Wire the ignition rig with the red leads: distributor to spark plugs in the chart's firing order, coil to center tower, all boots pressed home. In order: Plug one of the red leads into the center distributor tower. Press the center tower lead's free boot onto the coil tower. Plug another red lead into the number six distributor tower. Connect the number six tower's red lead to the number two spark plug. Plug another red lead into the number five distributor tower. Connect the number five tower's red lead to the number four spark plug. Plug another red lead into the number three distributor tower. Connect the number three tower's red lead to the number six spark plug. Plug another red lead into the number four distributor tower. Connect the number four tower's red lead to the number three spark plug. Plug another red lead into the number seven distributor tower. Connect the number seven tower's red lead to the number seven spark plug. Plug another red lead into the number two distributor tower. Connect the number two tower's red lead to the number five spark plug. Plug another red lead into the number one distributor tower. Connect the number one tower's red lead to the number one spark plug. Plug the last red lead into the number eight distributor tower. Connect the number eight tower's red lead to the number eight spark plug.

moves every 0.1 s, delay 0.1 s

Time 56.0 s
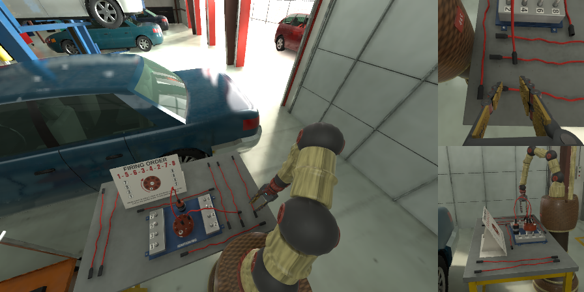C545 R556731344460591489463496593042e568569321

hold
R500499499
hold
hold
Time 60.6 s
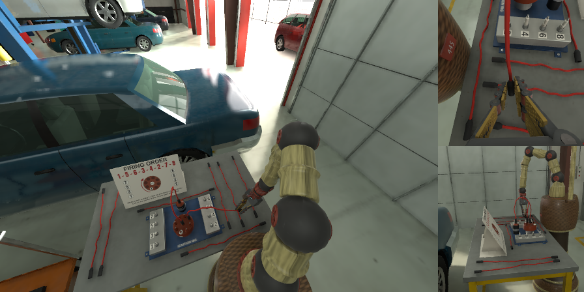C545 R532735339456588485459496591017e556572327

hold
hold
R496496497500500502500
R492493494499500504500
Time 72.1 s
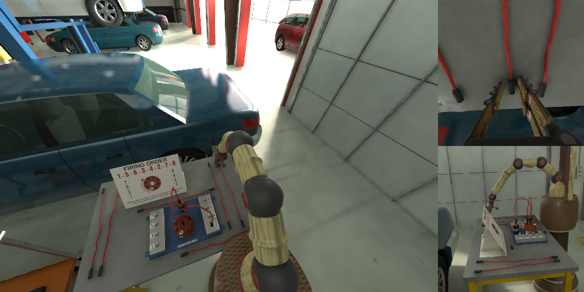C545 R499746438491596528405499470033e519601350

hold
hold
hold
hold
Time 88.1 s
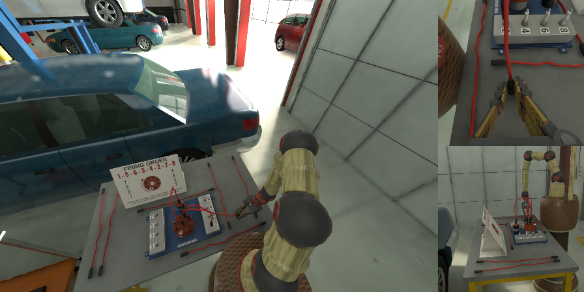C545 R530744334447584488470495595017e562582329

hold
R499497498
R499489498
R500480499
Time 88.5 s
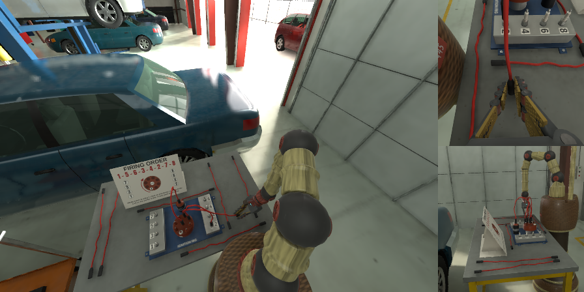C545 R530744334447584488470495595017e561582329

R500475499
R499475499
R499484498
R499493499
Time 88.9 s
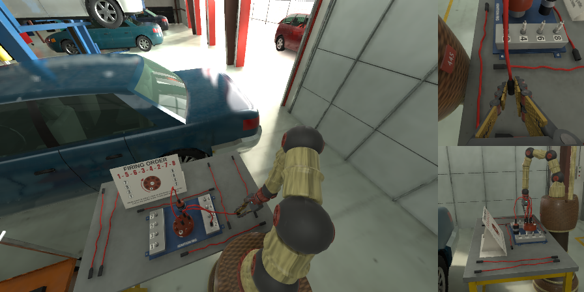C545 R530736334448584488470495595017e560574325

hold
hold
hold
hold
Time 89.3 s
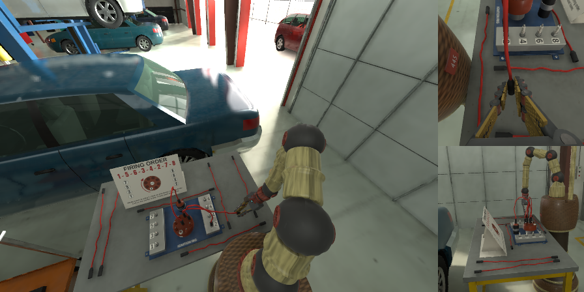C545 R530734334447584488470495595017e560573325

R497496498499501501500
R492493498498501503500
R485488498497502507500
R479484498497504510500
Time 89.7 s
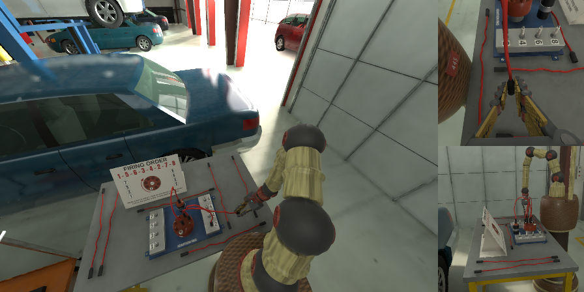C545 R528733334446583487471496596017e560573325

R472479498496506514500
R466475496495507517500
R463474496494507518500
R462474496495507519500e499510510
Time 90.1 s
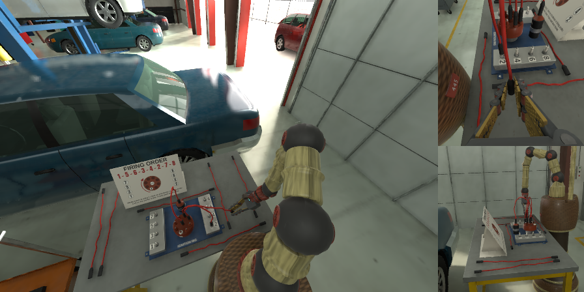C545 R518726333432572487478497598017e559573325

R459477496496508519500e498515512
R457481496496508519500e494519515
R457488494497508517500
R458494494497507515500
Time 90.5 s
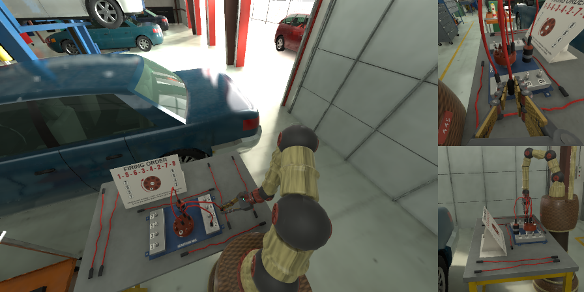C545 R502718333415553490488499599017e557577329

R465500495499505512500
R473503496499503508500
R484504498500502504500
R492503498
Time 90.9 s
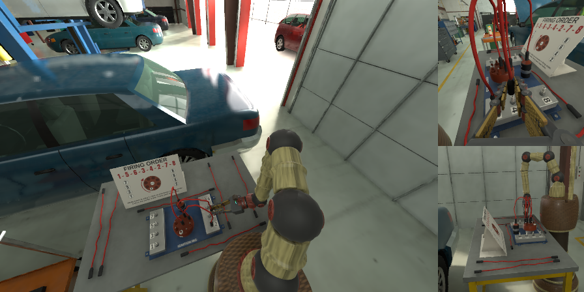C545 R488717331408538495495500600017e552586334

R497501498
hold
R500499499
hold
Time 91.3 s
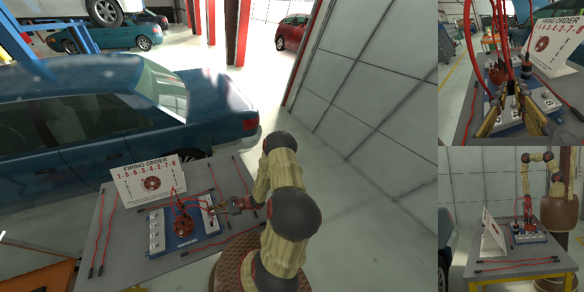C545 R486718331407537496496500600017e550588335

hold
hold
R498508500
R496516501
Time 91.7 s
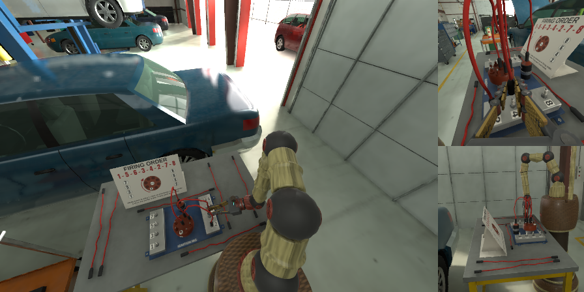C545 R486718331407537496496500600017e550588335

R496517501
R498512500
R500508498
R500507498
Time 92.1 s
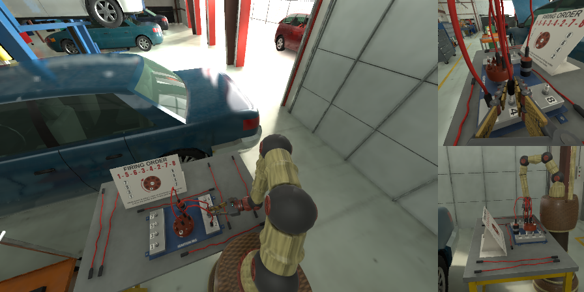C545 R485725331407537496495500600017e549595338

R500506499
R500506499
hold
hold
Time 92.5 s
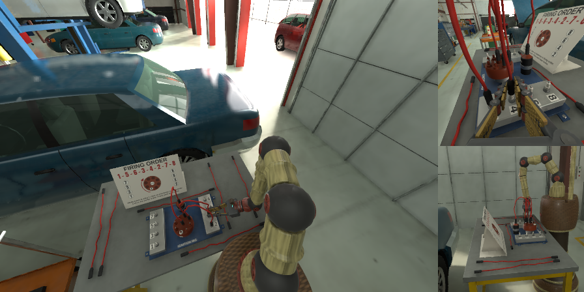C545 R485727332407536496496500600017e549598340

hold
hold
R499502499
R499505499
R499507499
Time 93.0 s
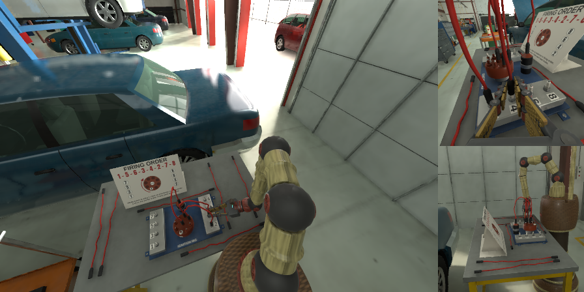C545 R485728332407537496496500600017e549598340

R499507500
R499509499
R499510499
hold
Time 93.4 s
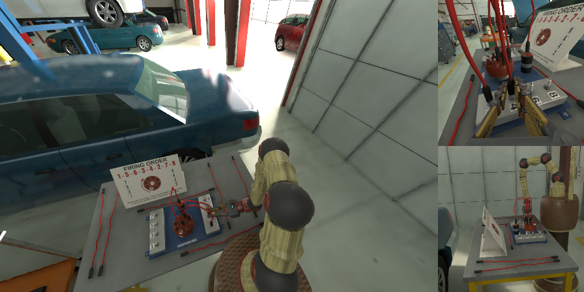C545 R485730332407536496495500600017e550602341

hold
R499502499
R500498499
R500497498
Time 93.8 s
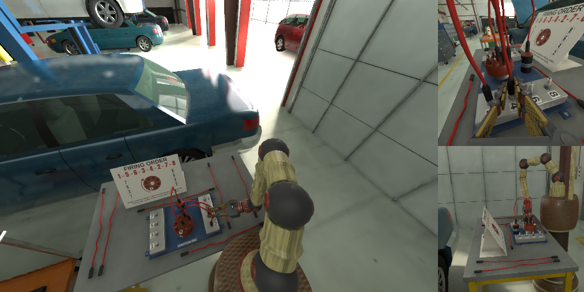C545 R485731332406535496496500600017e550602342

hold
hold
R501498498
R501499499500500500510
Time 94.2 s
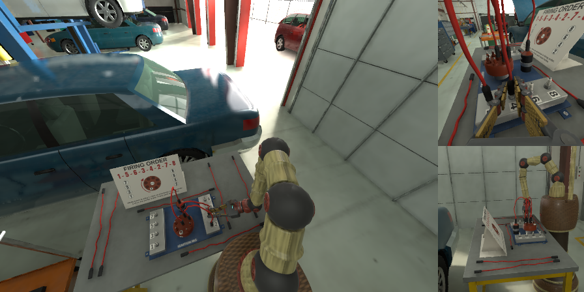C545 R485731331407537496496500600017e550601340

R501499499500500500509
hold
hold
hold
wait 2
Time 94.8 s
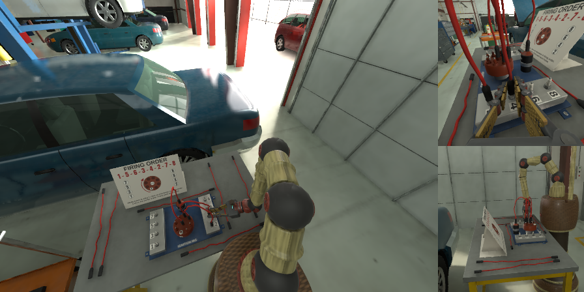C545 R485731331407537496496500600017e550601340

hold
R500499499
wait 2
R502498499
R506496499
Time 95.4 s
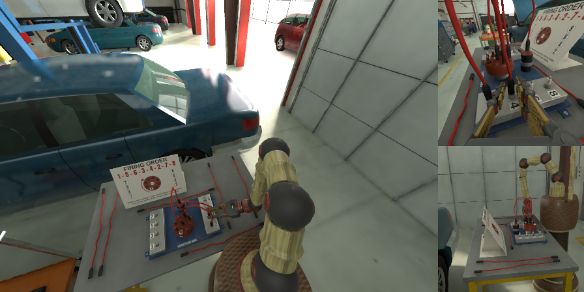C545 R485731331407537496496500600026e550601340

R512493499
R518490500500498499500
R525487503500493498500
R529486506501487495500
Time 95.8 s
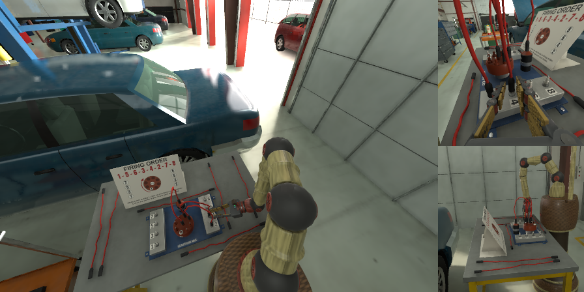C545 R490729331407537495495500600026e554599339

R527486513502480492500
R521486520503474489510
R510488529504470486500
R500490534506469485500
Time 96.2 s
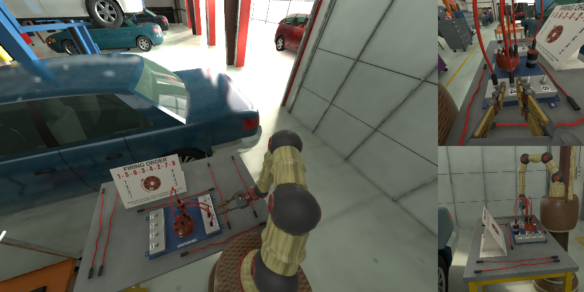C545 R499724336415546475471500596026e554588338

R493491537508468486500
R491492538510468487500
R490492539511468488500
R489492538512469489500
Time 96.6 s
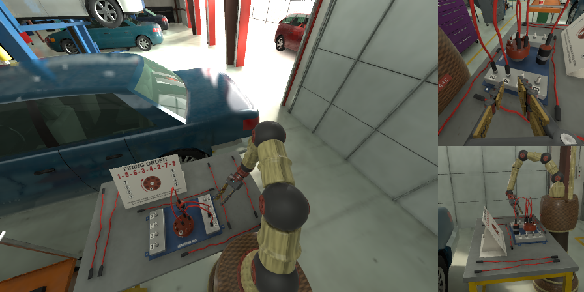C545 R499721350443564449434501575036e538581340

R489492537514469490500
R490492537515469492500
R490492537516469494500
R491493535516469495500
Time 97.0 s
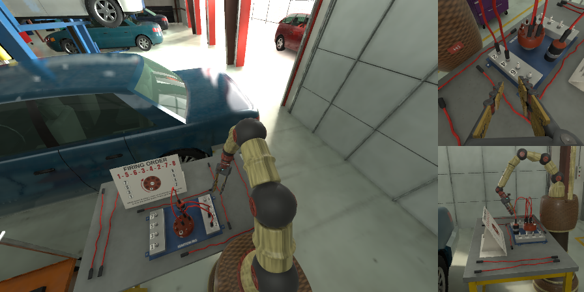C545 R496718365477580444408501540036e522579340

R491493535516469497500
R492493535516469499500
R492493534517469501500
R490493531517468502500
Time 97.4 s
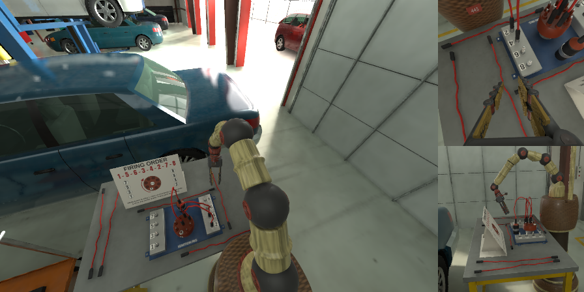C545 R492716380502591458400502498036e512577337

R484494523515468504500
R477495514513468505500
R469496503512467506500
R461497494511467506500
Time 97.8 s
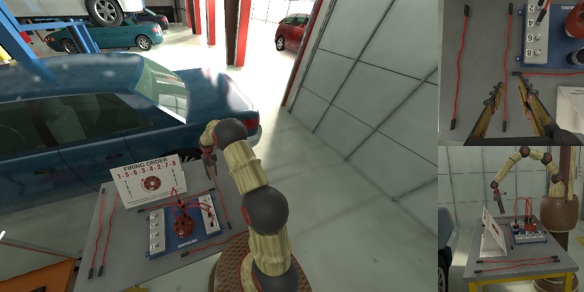C545 R486714390511598481410502456036e506573332

R455497488509466507500
R453498486507466507500
R454498485506467508500
R454499485505467509500
